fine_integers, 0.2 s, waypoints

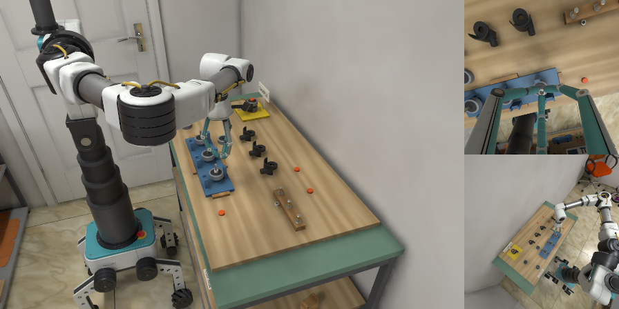R 423 -262 141, 0 0 -100, -71 -71 0, 10, tips 0 -11 199, 10 6 199, -9 5 199. Base. Camera 211 -1129 782, 22 78 -59, 96 -30 -3
42349,-26229,14140,-29009,12045,-78,955,0,-1111,19899,1005,561,19905,-944,545,19898,0,0,0

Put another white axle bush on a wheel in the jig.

40675,-15990,13564,-29067,11925,-96,0,0,-534,19659,282,117,19611,-139,113,19590,-8,-14,-1
